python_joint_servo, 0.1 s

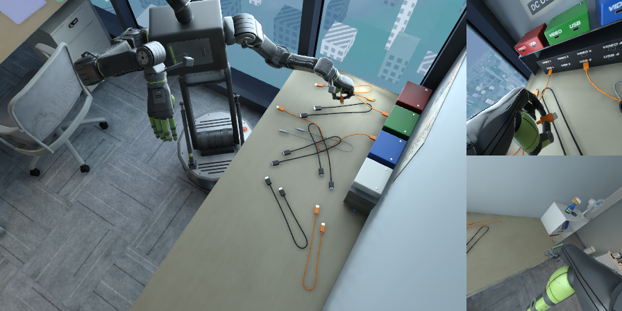R joints 123 19 -77 80 -96 101 -121, 502 -49 525, 0 0 -100, 100 0 0, 96, tips 15 -12 123, 21 106 124, 4 106 125, -13 107 122, -28 104 102. L joints -17 25 56 115 8 -93 46, 211 632 83, 9 -1 -100, -4 -100 1, 5, tips 19 -31 108, 18 -57 110, 7 -45 63, -10 -42 56, -22 -42 51. Torso joints 475. Base. Camera 1150 161 1526, -45 -3 -89, 10 99 -8
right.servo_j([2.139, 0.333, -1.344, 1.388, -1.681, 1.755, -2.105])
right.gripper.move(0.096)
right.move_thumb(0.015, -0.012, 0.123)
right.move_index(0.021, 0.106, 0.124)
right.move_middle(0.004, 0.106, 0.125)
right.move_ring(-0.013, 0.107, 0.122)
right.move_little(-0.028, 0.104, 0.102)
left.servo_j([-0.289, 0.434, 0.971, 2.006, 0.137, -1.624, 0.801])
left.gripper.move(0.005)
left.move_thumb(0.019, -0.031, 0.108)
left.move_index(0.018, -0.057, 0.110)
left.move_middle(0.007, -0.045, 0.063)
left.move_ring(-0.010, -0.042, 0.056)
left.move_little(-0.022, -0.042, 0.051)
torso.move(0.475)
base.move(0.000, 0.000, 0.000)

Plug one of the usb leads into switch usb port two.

left.servo_j([-0.147, 0.425, 0.909, 1.900, -0.060, -1.634, 1.010])
left.gripper.move(0.000)
left.move_thumb(0.019, -0.048, 0.097)
left.move_index(0.023, -0.035, 0.094)
left.move_ring(-0.010, -0.042, 0.057)
